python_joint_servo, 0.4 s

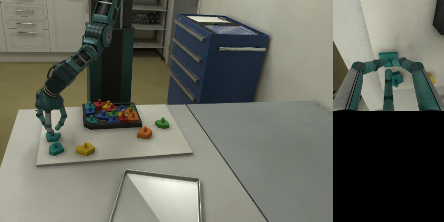R joints 38 31 47 -40 -85 -79, 394 -332 61, 0 0 -100, 68 73 0, 21, tips 0 -19 152, 17 10 152, -16 9 152. Torso joints 735. Base. Camera 1451 -353 691, -81 37 -46, 37 92 10
arm.servo_j([0.658, 0.549, 0.829, -0.701, -1.483, -1.371])
arm.gripper.move(0.021)
arm.move_thumb(0.000, -0.019, 0.152)
arm.move_index(0.017, 0.010, 0.152)
arm.move_middle(-0.016, 0.009, 0.152)
torso.move(0.735)
base.move(0.000, 0.000, 0.000)

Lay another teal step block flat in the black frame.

arm.servo_j([0.658, 0.577, 0.729, -0.705, -1.431, -1.321])
arm.gripper.move(0.011)
arm.move_thumb(0.000, -0.015, 0.152)
arm.move_index(0.013, 0.008, 0.152)
arm.move_middle(-0.011, 0.006, 0.153)
